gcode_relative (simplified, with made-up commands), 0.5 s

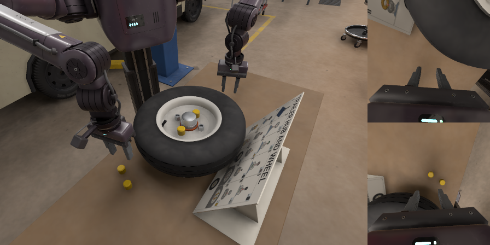R 484 -231 182, 0 1 -100, -75 -67 0, 48. L 344 260 146, 0 -1 -100, -65 -76 0, 38. Base. Camera 899 -212 664, -64 29 -71, 45 89 -4

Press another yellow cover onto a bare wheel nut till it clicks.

T1 G91 G1 X2.4 Y-20.5 Z-101.6 A-0.2 B0.2 C3.8 S47.6
T2 G91 G1 X0.2 Y-0.3 Z0.0
